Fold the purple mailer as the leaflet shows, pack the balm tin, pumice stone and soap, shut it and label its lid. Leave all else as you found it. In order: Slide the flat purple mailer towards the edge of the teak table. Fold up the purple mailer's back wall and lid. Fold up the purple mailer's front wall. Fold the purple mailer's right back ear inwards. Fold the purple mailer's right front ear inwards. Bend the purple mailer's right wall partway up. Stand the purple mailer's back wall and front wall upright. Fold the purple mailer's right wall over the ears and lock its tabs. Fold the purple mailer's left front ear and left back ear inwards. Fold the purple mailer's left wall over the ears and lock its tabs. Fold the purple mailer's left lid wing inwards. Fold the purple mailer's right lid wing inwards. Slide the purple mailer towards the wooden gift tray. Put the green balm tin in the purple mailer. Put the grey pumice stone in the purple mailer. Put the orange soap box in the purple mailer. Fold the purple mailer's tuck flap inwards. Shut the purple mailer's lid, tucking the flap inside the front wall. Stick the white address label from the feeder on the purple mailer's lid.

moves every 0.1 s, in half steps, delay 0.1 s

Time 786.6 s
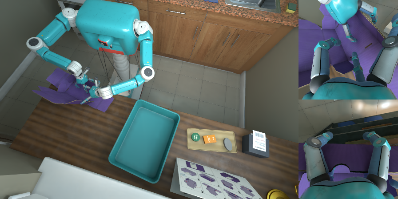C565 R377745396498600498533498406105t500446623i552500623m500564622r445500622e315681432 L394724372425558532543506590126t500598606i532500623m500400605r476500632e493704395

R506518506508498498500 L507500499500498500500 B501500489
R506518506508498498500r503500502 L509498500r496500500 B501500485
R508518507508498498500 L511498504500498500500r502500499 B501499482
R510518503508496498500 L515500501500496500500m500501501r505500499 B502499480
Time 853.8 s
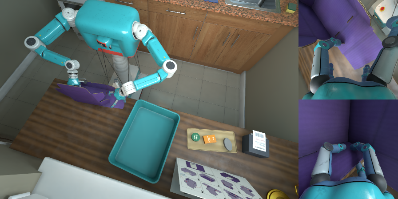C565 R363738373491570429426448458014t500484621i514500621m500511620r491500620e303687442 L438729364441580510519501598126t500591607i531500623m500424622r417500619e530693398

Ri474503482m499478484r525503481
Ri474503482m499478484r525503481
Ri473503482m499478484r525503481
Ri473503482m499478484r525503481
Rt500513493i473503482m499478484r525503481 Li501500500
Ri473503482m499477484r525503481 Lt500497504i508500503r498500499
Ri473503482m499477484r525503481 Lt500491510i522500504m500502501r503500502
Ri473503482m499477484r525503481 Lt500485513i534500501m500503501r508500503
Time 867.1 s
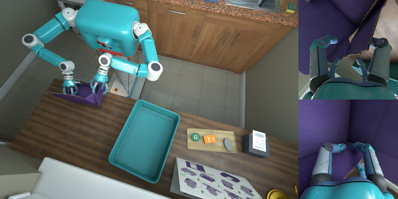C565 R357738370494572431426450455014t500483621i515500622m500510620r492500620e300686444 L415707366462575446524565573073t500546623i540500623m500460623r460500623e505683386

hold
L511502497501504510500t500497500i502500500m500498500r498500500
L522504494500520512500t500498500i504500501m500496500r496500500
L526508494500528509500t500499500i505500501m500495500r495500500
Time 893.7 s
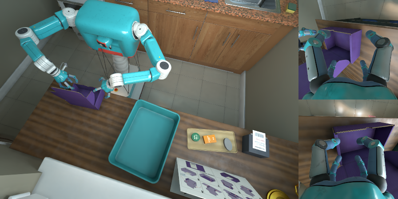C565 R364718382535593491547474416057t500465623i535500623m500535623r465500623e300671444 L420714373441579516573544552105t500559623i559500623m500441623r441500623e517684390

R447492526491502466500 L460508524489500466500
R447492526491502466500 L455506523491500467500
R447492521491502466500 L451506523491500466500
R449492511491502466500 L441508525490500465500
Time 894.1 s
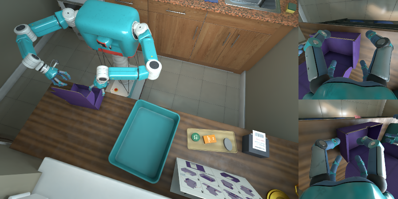C565 R351716388560578484535456417057t500465623i535500623m500535623r465500623e286680463 L410716378466594509583525549105t500559623i559500623m500441623r441500623e496676385

R451492498490502465500 L430510519489500466500
R454490484490500465500 L417512507490500469500
R456490471490500465500 L417514484492500473500
R459490459490500465500e512536486 L445516447
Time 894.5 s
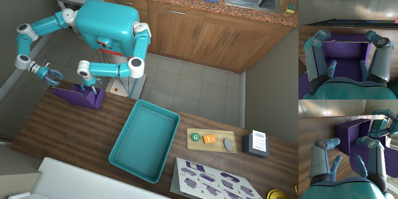C565 R341714386578559478520443420057t500465623i535500623m500535623r465500623e284688468 L394719380490599502587507548105t500559623i559500623m500441623r441500623e468671387

R463490448491500467500 L474528427497500496500
R464488432490500469500 L491558442
R471492425490500472500 L497578473500500500500e486540504
R485494423493500483500 L499570490e496534503
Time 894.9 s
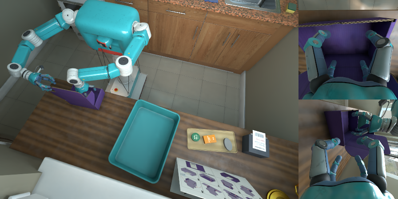C565 R333712375589539475507435424057t500465623i535500623m500535623r465500623e288694461 L389727369495600501587504548105t500559623i559500623m500441623r441500623e461675389

R500494425497500494500 L501556498
R525496429 L501548503
R556498435 L501544503
R555498457502502501500 L501530503
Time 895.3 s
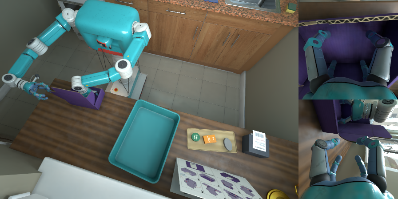C565 R334711359592530474502432427057t500465623i535500623m500535623r465500623e303693443 L389741367495600502587504548105t500559623i559500623m500441623r441500623e460682389

R528498481 L501520503
R503500495
Lr502500501
Ri499500500 Lr503500501
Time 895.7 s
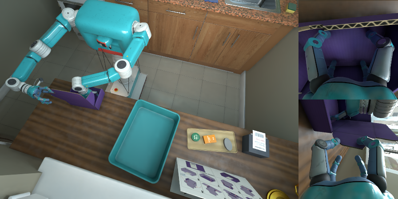C565 R341711353591531474502433426057t500465623i535500623m500535623r465500623e310692437 L388742367496600501588503548105t500559623i559500623m500441623r440500623e459683390

R487498502500504500500
R470498509500510500500
R456498514501516498500 Lt500499501r504500501
R454498513501516498500e455506541
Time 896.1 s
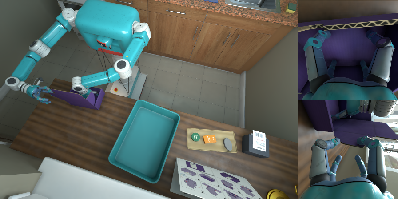C565 R337711355590531469498433426057t500465623i535500623m500535623r465500623e304694443 L388742367497600500588503548105t500559623i559500623m500441623r440500623e458683390

R462496498500520500500
R475496475500526500500
R496496466500524500500 Lr505500502
R519498469500514500500
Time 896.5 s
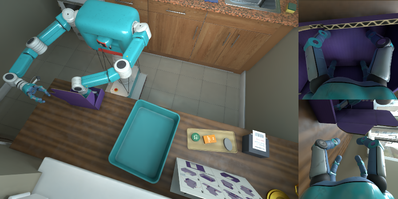C565 R330711352584531455486433427057t500465623i535500623m500535623r465500623e299694447 L388742367497600501587502548105t500559623i559500623m500441623r440500622e458683390

R538498477
R545496484500500500500
R544496499501494498500 Lr506500501
R541498516503488499500
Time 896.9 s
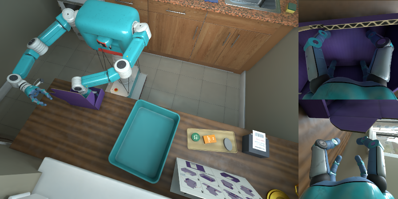C565 R338711348582531452483433428057t500465623i535500623m500535623r465500623e302695445 L388742367497600500587503548105t500559623i559500623m500441623r440500623e458683390

R535498528503482499500
R532496533500480500500
R533496532495476502500 Lr507500502
R537496527491472504500
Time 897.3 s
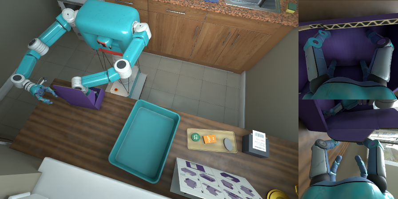C565 R345711354588531464493433426057t500465623i534500623m500535623r465500623e301696445 L388742367497600500587502549105t500559623i559500623m500441623r440500623e458683390

R545496518491472504500i501500500e520492479
R550498509495476502500t500499500e527492476 Lt500498501r507500502
R553500504500484500500e525498479
R555500500504494500500i506500501e516502488 Lt500495500
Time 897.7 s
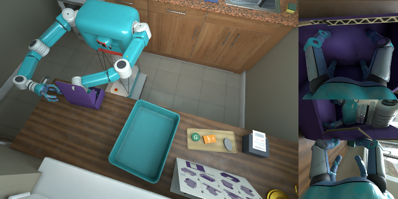C565 R352710358593530478506429429056t500466623i530500622m500535623r465500623e305695442 L389742367497600500587503548107t500561623i559500623m500441623r442500623e459683390

R542500498i507500501
R523502499i508500502 L500518500t500493500
R510502499i509500501 Lt500494501r503500501
Ri509500501 Lt500494501m500499500
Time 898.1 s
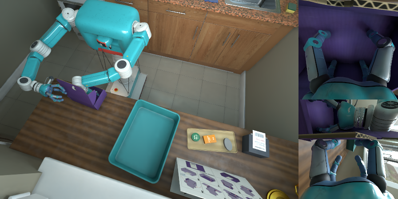C565 R360710358593531481508431428055t500467623i531500623m500535623r465500623e307695440 L389742368497600499587503548106t500561623i559500623m500442623r443500623e459683390

R506500501500500500500t500498501i509500501 Lt500493501r502500501
R497500496t500490500i517500500m500507500r493500500
R484502487t500488500i519500500
R470500488499506502500t500488500i519500500 Lt500493502r501500502
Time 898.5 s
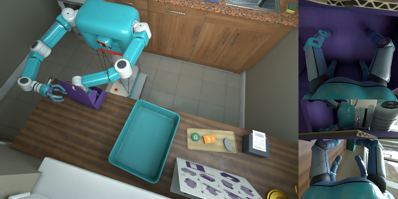C565 R360710357593530481508431428058t500465623i534500623m500536624r464500623e308695440 L389742368497600499588503548105t500560623i559500623m500442623r443500623e459683390

R459500500499516502500t500495500i513500499 Lt500492502
R452500512499522502500t500501500i506500499 Lm500498500
R452502517498522499500t500504500i501500499 Lr500500501
R454500518498522499500i497500500 Lt500492501
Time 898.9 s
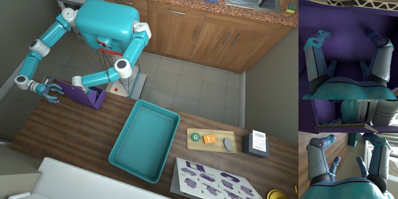C565 R352710357591531472502431428074t500455623i552500623m500542623r459500623e303696444 L389742368497600499587503548105t500560623i559500623m500442623r443500624e459683390

R454500518497522501500i495500500e451502555 Lr499500501
R470500522496514503500i493500501 Lt500491501m500499499
R493502526494504503500i493500501 Lr498500501
R510500528492496502500i494500500 Lm500499499
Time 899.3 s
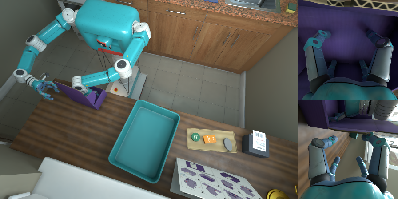C565 R343711362586531459492429430071t500458623i546500623m500542623r458500623e292697457 L389742368497600499588503548105t500560623i559500623m500441623r443500624e459683390

R516502529492492502500i495500500
R521502525494490503500 Lr497500500
R525502521495490504500i498500500 Lt500491500
R530504516497490501500 Lm500498500
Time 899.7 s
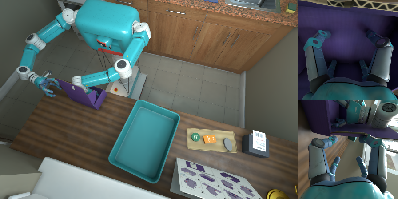C565 R346711368587530461496425434071t500458623i540500623m500542623r458500623e290699460 L389742368497600499588503548104t500559623i559500623m500442623r443500624e459683390

R533504514500492500500i502500500 Lr497500500
R526504510500494500500i504500501 Lr496500500
Ri506500501
R504500500i507500501 Lt500493501
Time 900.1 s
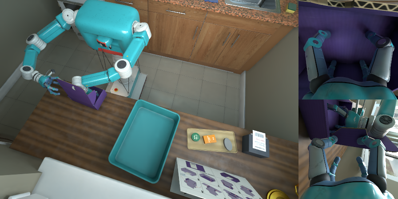C565 R352711371589531465501424435070t500458623i536500622m500542623r458500623e291700460 L389742368497600500588503548104t500558623i559500623m500441623r442500623e459683390

Ri508500501
Ri509500501
Ri509500501 Lr495500501
Ri509500501 Lt500494502
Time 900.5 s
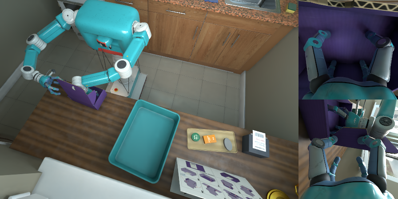C565 R352711371589531466501424435070t500458623i538500623m500542623r458500623e291700460 L389742368497600500588503548104t500558623i559500623m500441623r442500623e459683390

hold
Lr495500500
Ri507500500 Lt500495501m500499500
Lm500499500r494500499
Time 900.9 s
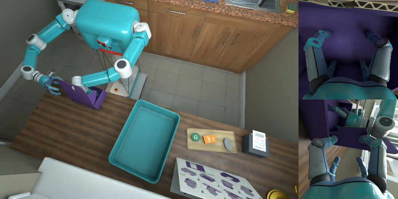C565 R352711371589531466501424435070t500458623i542500623m500542623r458500623e291700460 L389742368497600500588503548103t500557624i559500623m500441623r442500624e459683390

R510498494 Lt500496500m500499500
R524498490503502499500 Lm500500499
R534498484 Lm500501500
R537496482504502497500e512492479 Lr494500500
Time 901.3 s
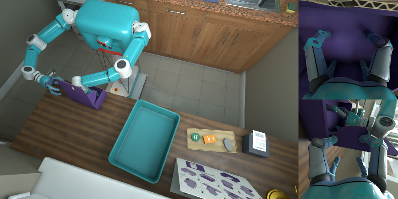C565 R354711371589531466500425434070t500458623i543500623m500542623r458500623e291700459 L388742368497600500588503548103t500557623i559500623m500441623r442500623e459683390

R536496481505502498500i503500501e513490477 Lt500497500
R535498483505502498500 Lt500497501
R527500485505502498500i500500501
R512500491i498500500
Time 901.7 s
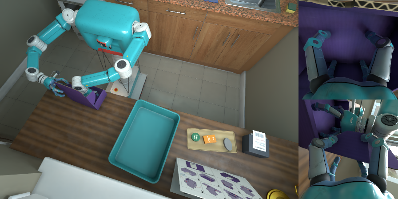C565 R361711367589530466499427432070t500458623i547500624m500542623r458500623e294699455 L388742368497600500588503548103t500558623i559500623m500442623r442500623e459683390

Ri497500500 Lt500497501
Ri496500500 Lr494500499
Ri495500500
Ri495500499 Lt500498500
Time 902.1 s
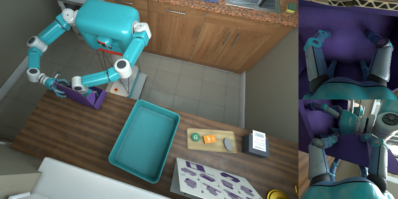C565 R363711366589530466498428431070t500458623i545500624m500542623r458500623e295699454 L388742368497600500588503548103t500558623i559500623m500442623r441500623e459683390

Ri495500499
R500500496
R500502496i497500500 Lt500498501
Ri497500500 Lr495500500
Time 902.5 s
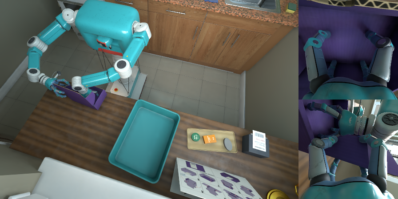C565 R363711366589530466498428431071t500458623i542500623m500542623r458500623e295699454 L388742368497600500588503548103t500558623i559500623m500442623r441500623e459683390

R499500497
hold
Rt500503500i496500500m500497500r503500500
Rt500511500i489500500m500489500r511500500
R502498496t500512500i488500500m500488500r512500500
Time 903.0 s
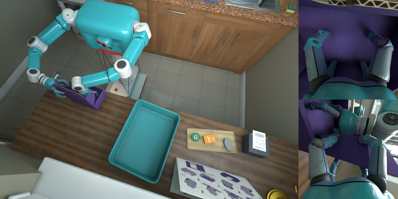C565 R363711366589530466498428431070t500459623i541500623m500542623r459500623e295699453 L388742368497600500588503548103t500558623i559500623m500442623r441500623e459683390

R505498496t500512500i488500500m500501500r512500500 Lt500499501r496500500
R505498496499500502500t500512500i488500500m500504499r512500500
Rt500512500i487500500r512500500
R504498497t500513500i487500500r500500499
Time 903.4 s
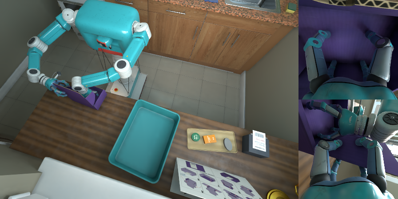C565 R363711366589531465498427431052t500473623i531500624m500538624r471500624e295699453 L388742368497600500588503548103t500558623i559500623m500442623r441500623e459683390

R505496496t500512500i486500499
R506496497t500506500i486500499r498500499
R505498496t500503499i496500498m500499500r502500499
Rt500504497i493500496m500491499r512500497 Lt500499500
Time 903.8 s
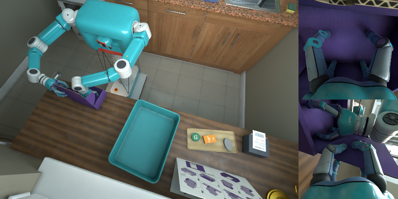C565 R364711365589531465499427431041t500487624i517500624m500541623r470500623e296699452 L388742368497600501588502548103t500558623i559500623m500442623r441500623e458683390

R503498495t500505496i491500494m500488498r514500496
R505496496t500507497i489500495m500487498r514500496 Lr497500500
R505496496498500499500t500506497i491500496m500490498r513500496
R504496497t500506498i493500497m500492498r512500496
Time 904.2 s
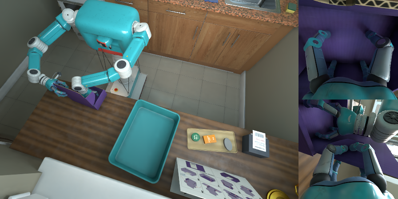C565 R365711364589531465499427432026t500491621i511500620m500530621r477500622e296699452 L388742368497600500588503548103t500558623i559500623m500442623r441500623e459683390

R504496497t500506497i494500497m500493498r513500495
R505496498t500507497i491500495m500494498r513500495 Lt500500501r497500501
R505496498499500502500t500508496i490500495m500493498r513499495 Lm500499500
R505494498t500509495i489500494m500493498r514499494
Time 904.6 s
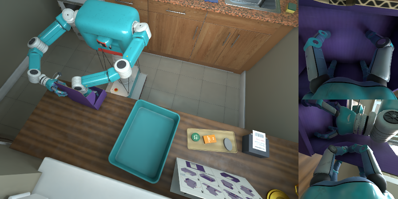C565 R365711364589530465498427432017t500493620i508500619m500524620r482500621e297699452 L388742368497600500588503548103t500558623i559500623m500442623r441500623e459683390

Rt500510495i488500494m500493498r514499494 Lr498500500
Rt500511494i487500493m500493498r515499493
Rm500494498r515499493
Ri487500492r515499493
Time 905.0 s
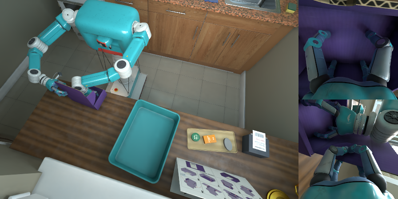C565 R365710364588531465499426432012t500494621i506500619m500519619r484500621e297698451 L388742368497600500587503548103t500558623i559500623m500442623r440500623e459683390

Rt500509495i489500493m500495498r513499494
R498498499t500504498i495500497m500498499r505500497
R492498502t500499500i501500500m500501500r499500500 Lm500498500
R488496505t500498500i502500500m500502500r498500500 Lt500501500
R483498507t500497499i503500500m500503500r497500500 Lr499500501
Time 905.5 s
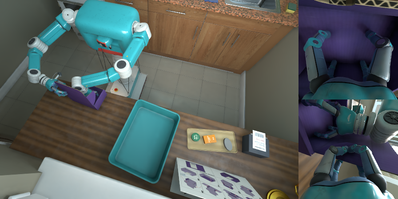C565 R365710364588531465499426432014t500492622i508500620m500520619r483500621e296699452 L388742368497600501588502548104t500558623i559500623m500441623r440500623e458683390

R472500514t500497499i503500499m500504500r497500499
R458500523t500483500i515500501m500513502r489500500 Lm500499499
R448500533t500474502i527500502m500526503r477500501e470494538
R442500539t500470502i535500502m500534502r468500501 Lr500500501
